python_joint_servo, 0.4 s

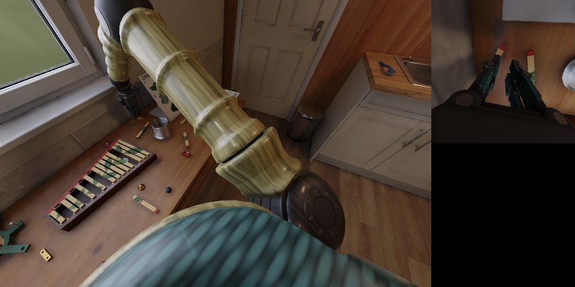R joints 119 1 -2 69 1 -41 84, 972 -252 813, 17 -2 -99, -98 -6 -16, 21. Torso joints 549. Base. Head -46 49. Camera 105 -56 1394, 46 -47 -76, -72 -70 0
arm.servo_j([2.084, 0.013, -0.037, 1.207, 0.021, -0.710, 1.468])
arm.gripper.move(0.021)
torso.move(0.549)
base.move(0.000, 0.000, 0.000)
head.move(-0.798, 0.859)

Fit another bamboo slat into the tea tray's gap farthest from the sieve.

arm.servo_j([2.004, 0.005, -0.068, 1.125, 0.071, -0.688, 1.573])
